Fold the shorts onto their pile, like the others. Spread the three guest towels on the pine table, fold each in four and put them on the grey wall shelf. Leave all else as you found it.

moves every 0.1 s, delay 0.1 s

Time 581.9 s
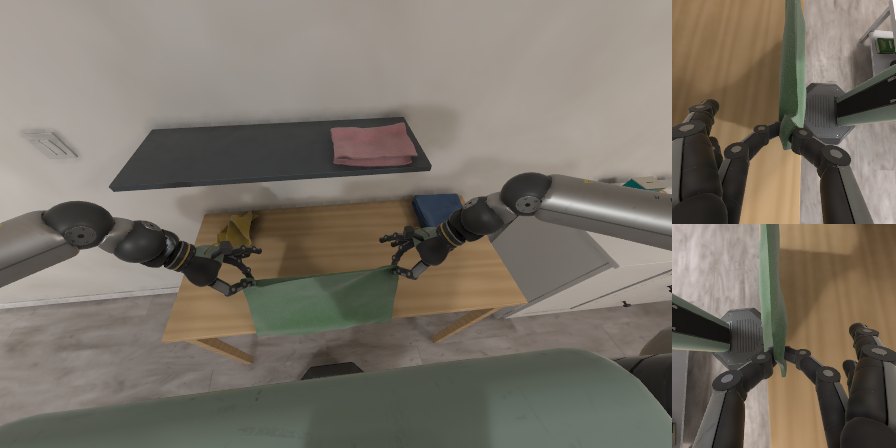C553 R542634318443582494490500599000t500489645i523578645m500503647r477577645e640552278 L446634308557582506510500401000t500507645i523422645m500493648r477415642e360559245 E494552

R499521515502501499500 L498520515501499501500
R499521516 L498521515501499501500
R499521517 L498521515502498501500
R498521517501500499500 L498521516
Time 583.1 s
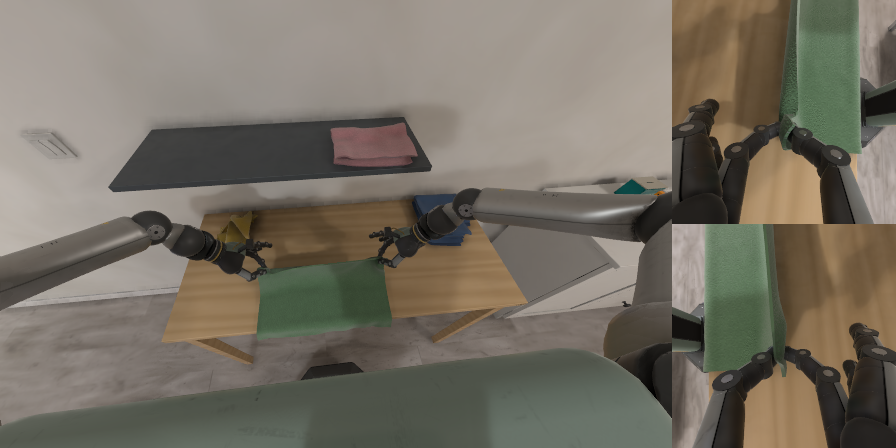C553 R539663341445583499491496600000t500489645i523578645m500503647r477577645e627562297 L444663330554583512514504401000t500507645i523422645m500493648r477415642e368572262 E494552

R499519519502501499500 L498519518502499501500e511508516
R498519518502501499500 L498519519502499501500e512507516
R498519518502501499500 L498519520502499501500
R499519520502501499500 L498519520502499501500
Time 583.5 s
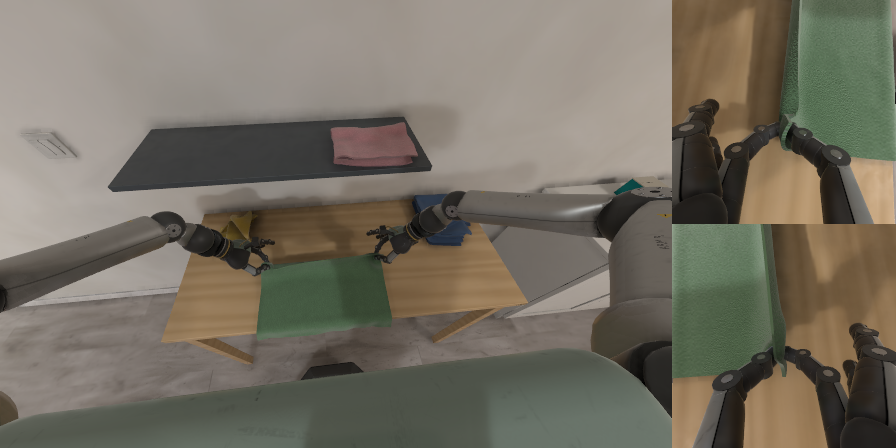C553 R538671348445584501492494600000t500489645i523578645m500503647r477577645e620567302 L443671337553584513515506401000t500507645i523422645m500493648r477415642e373576269 E494552

R498517521502501499500 L498517520502498502500
R498515521502502499500 L498514521502498502500
R498512522503502498500 L498512522502499502500
R498509521503501498500e481505513 L498509521502499503500
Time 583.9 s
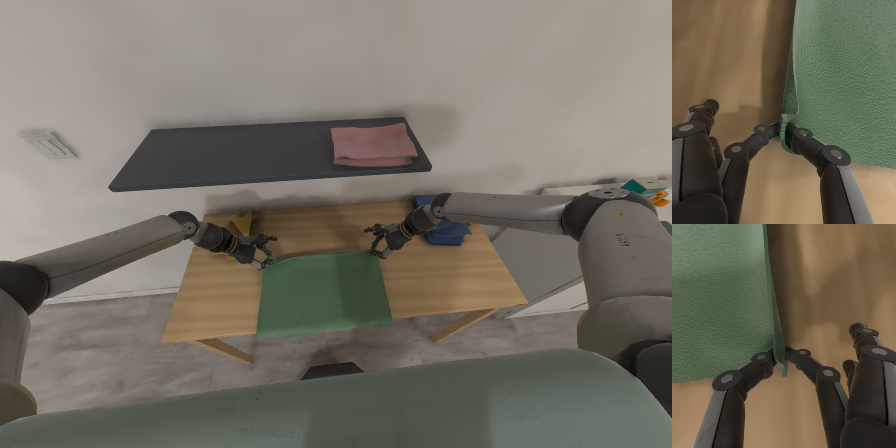C553 R537680359446584504494492599000t500489645i523578645m500503647r477577645e613572307 L442680348551584516517509402000t500507645i523422645m500493648r477415642e379580275 E494552

R498506520502501498500 L498507519
R499504515502501498500 L498504515501499502500
R499502509 L498502510501499502500
R500500504 L499500505501499501500
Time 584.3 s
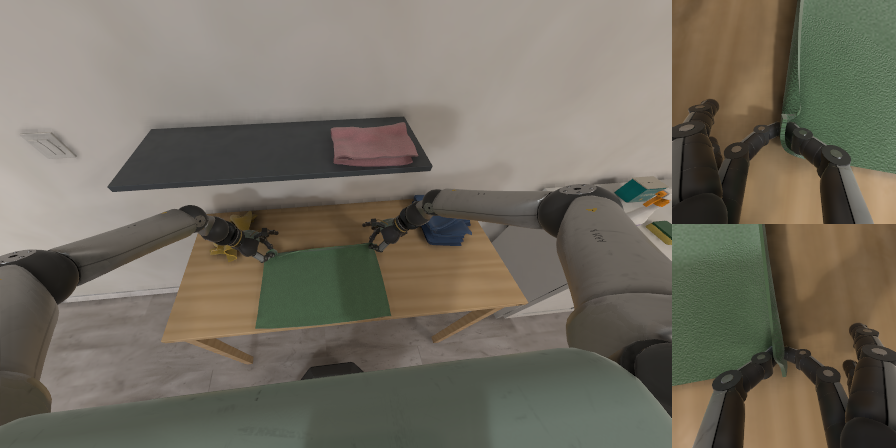C553 R536684367449586507495489599000t500489645i523578645m500503647r477577645e607574311 L441684356549585518517511402000t500507645i523422645m500493648r477415642e385582281 E494552

hold
hold
hold
R500499501501501500500 L500499500501499500500
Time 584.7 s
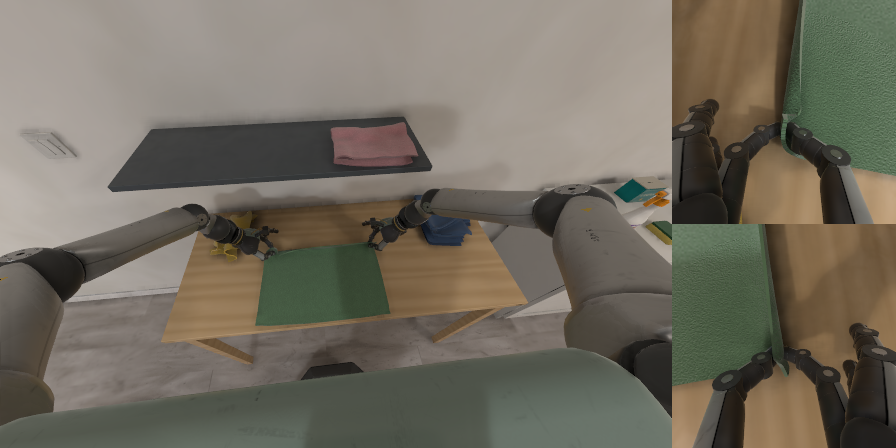C553 R536684369449586508495488599000t500489645i523578645m500503647r477577645e605574311 L441684358548586519518512402000t500507645i523422645m500493648r477415642e386583282 E494552

R500499503502501500500 L500499502502499500500
R500499504502501500500 L499499504502499501500
R500498506503502500500 L499499505503499501500
R500498507504502500500 L499499507503498500500
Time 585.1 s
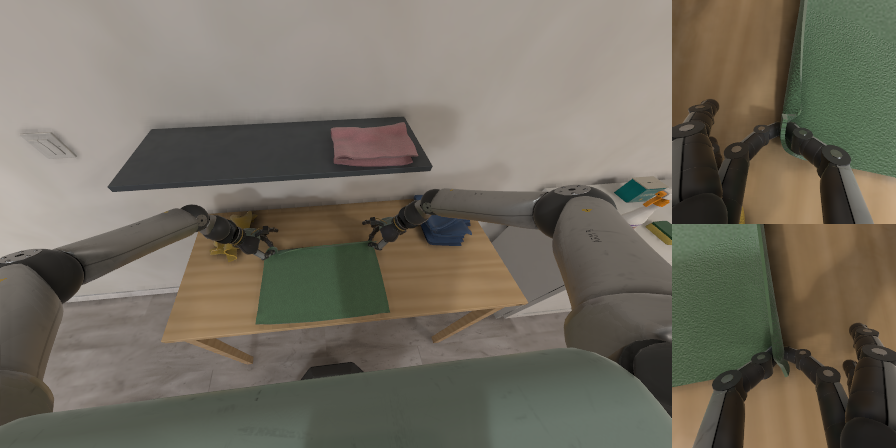C553 R536684370449586510497486599000t500489645i523578645m500503647r477577645e606574311 L440684359547586521519514403000t500507645i523422645m500493648r477414642e386583281 E494552

R500498507503502501500 L498499507503498500500
R501499504502501501500 L499498504
L500498501501499500500
hold
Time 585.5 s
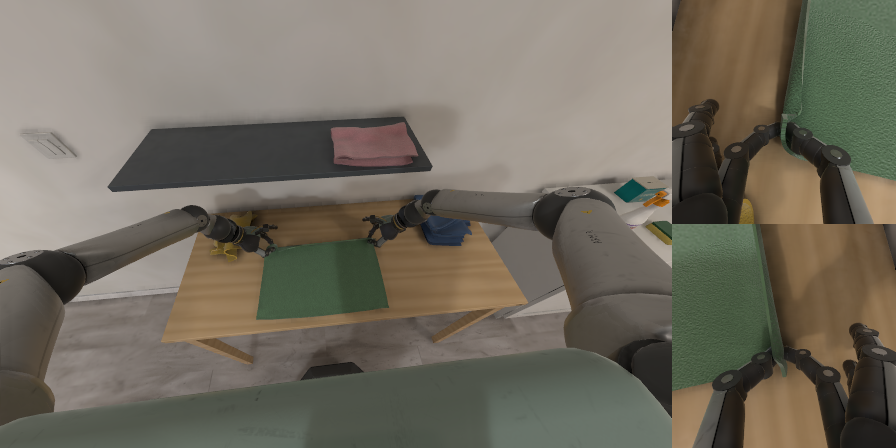C553 R535684373449585515499482598000t500489645i523578645m500503647r477577645e606575311 L440684362546585526521517404000t500507645i523422645m500493648r477414642e386584281 E494552

hold
hold
R500498502502501500500t500526485m500462472r500501500 L498498502502499500500t500474484m500539472r500496497e501497502
R501496506503502500500t500515491i500506497m500476483r500507497 L497496505504498501500t500486491i500493497m500526483
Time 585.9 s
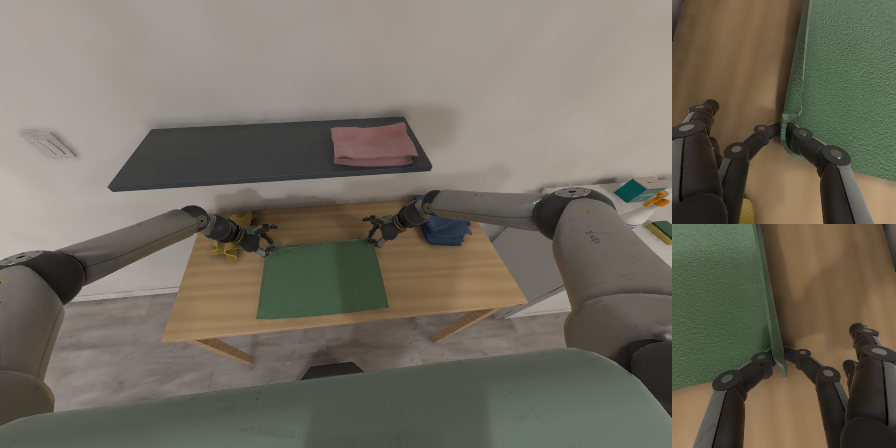C553 R536684374449584516499482598000t500489645i523578645m500503647r477577645e606575311 L440684363546585527522518404000t500507645i523422645m500493648r477414642e386584281 E494552

R501494506503502500500t500494498i500516490m500505497r500518490 L497495505504498501500t500509498i500486492m500498496r500488492
R502494505503502500500t500479500i500518489m500527500r500518489 L498495504t500522500i500478486m500476499r500482486
R502495503t500476500m500531500r500517488 L498495503502499500500t500526500i500482487m500473499
R501496502502501500500t500479501i500511492m500527501r500511491 L500495502502499500500t500523500i500487490m500475501r500490491
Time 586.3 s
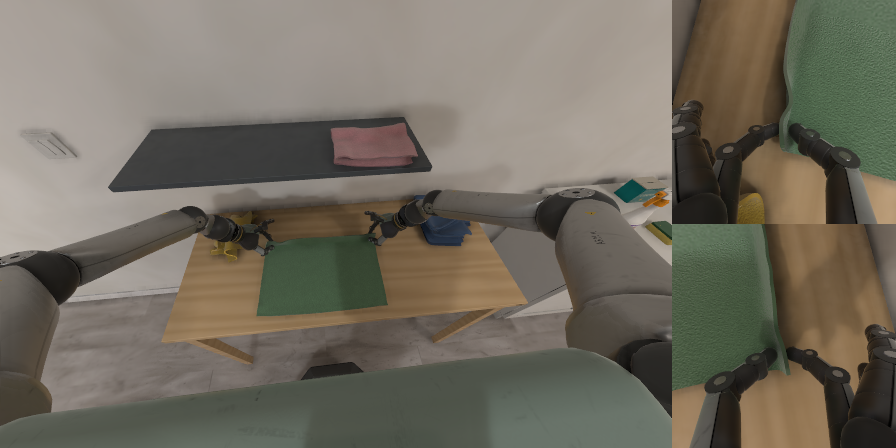C553 R536682376449584521502477597018t500479645i523593637m500515646r477593636e607575310 L439682366545584531524523406018t500519645i523406636m500483646r477405636e385583280 E494552

Rt500490500i500508494m500512500r500506495 Lt500513500i500494495m500489500r500493494
Ri500506495m500503500 Lt500505500m500497500r500497498
Rr500501500 Lr500497497
hold
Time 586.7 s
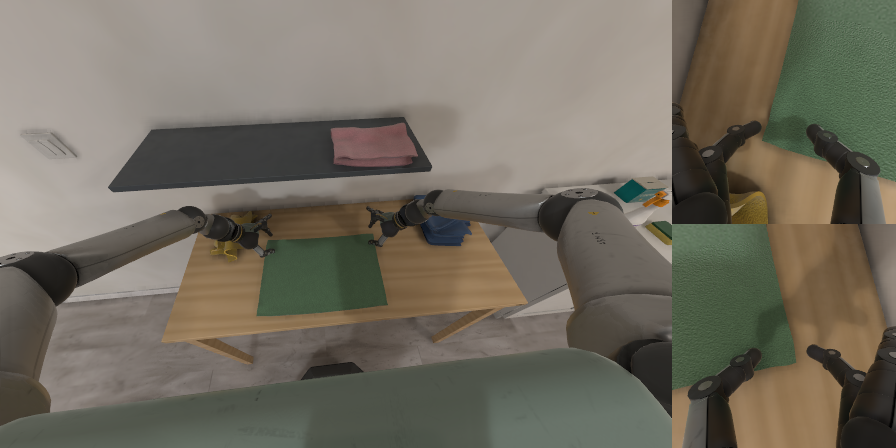C553 R536682377449583522503476597051t500465645i523602630m500534647r477601630e608575310 L438682366545583533525524406051t500535645i523397629m500467646r477399631e384583280 E494552

R499498498t500498500m500502500r500501500 Lt500502500m500498500
R498496494501498499500t500495500m500505500 L503498498501501501500t500505500m500495500r500499499
R497494490501495498500t500491500m500509500 L506496497503503503500t500509500m500491500
R495491483502493496500t500489500m500511500 L509494496505505506500t500511500m500489500
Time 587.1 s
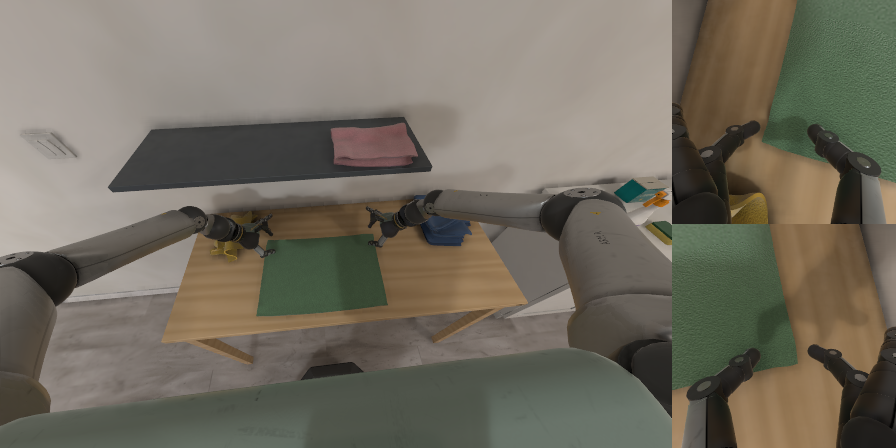C553 R536681375450584522500475597055t500463645i523603629m500536647r477602630e608574309 L439681366544584533523525406055t500537645i523397629m500464646r477398629e384582280 E494552

R493487478503491495500t500488500m500512500 L511493496506506508500t500512500m500488500
R492485474503488493500t500490500m500509500e503482503 L514492495507507509500t500510500m500491500
R491484472503486492500 L516491495508508510500
R489485472503486492500 L516492495509508511500
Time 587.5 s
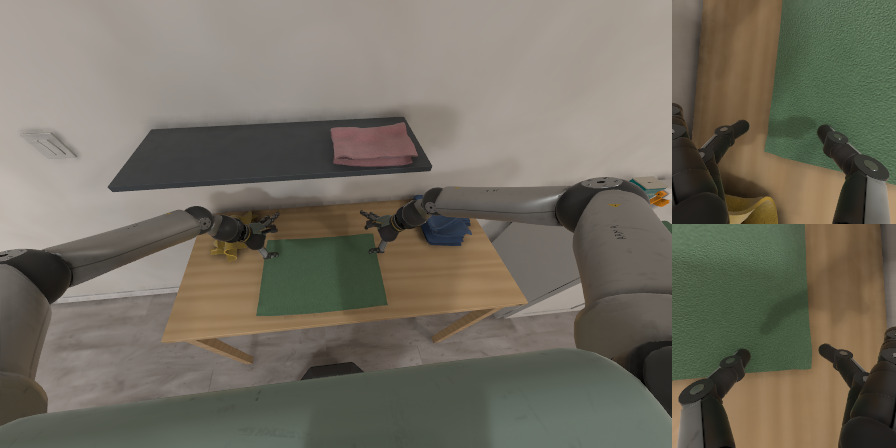C553 R533675366454587518483472594079t500451645i523603629m500548647r477601630e611569309 L445678364537585537510536407080t500549645i523397629m500452647r477398629e383581280 E494552

R489488473503487492500 L516494496509508511500
R489491475503486492500 L517495497508509511500
R488494476503486493500 L516496498507509510500
R487497477504487493500 L516498499506510510500e512497513
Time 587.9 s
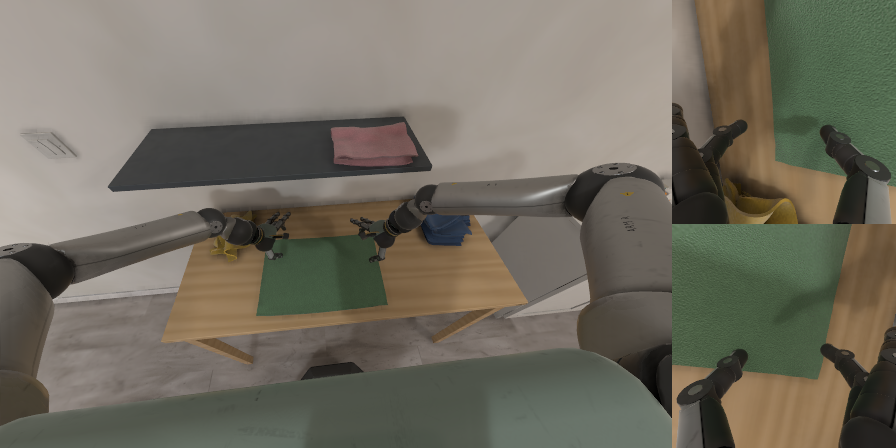C553 R528671355462591514460470587083t500449645i523603629m500549647r477601630e611563311 L452676363528586544491548412083t500551645i523397629m500450647r477398629e384580282 E494552

R488499478505488493500 L515499500504511511500e515495516
R487499479505487493500 L515499501503512511500e517496517
R487499479504487493500 L514500500503512511500e516497515
R487499479505488494500 L515499500503512511500e516498514
